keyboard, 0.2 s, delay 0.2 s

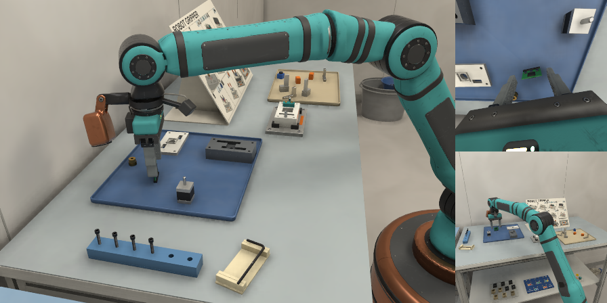R -165 451 772, 0 100 0, 3 0 -100, 62. Camera 495, -1 48 87, 100 2 0

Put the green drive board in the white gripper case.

> d1 f1 x35
